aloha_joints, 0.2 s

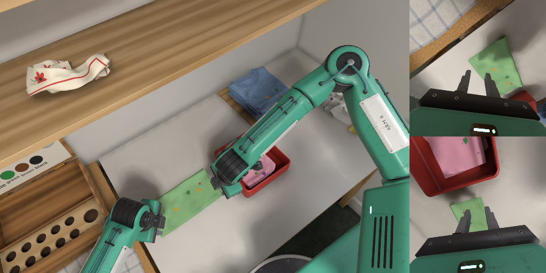R joints 117 8 -111 111 96 -66 15, 477 64 82, 23 2 -97, -97 9 -22, 34. L joints 97 71 -93 124 97 -78 -78, 478 294 78, 8 -22 -97, 75 -63 20, 34. Torso joints 473. Base. Camera 134 279 938, 52 -26 -81, -53 -84 -7
[1.686, 1.235, -1.627, 2.164, 1.692, -1.369, -1.366, 0.30, 2.041, 0.132, -1.942, 1.932, 1.680, -1.150, 0.257, 0.31, 0.473, 0.000, 0.000, 0.000]

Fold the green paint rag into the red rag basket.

[1.688, 1.195, -1.622, 2.125, 1.723, -1.406, -1.431, 0.32, 2.039, 0.126, -1.937, 1.918, 1.698, -1.156, 0.395, 0.31, 0.473, 0.000, 0.000, 0.000]
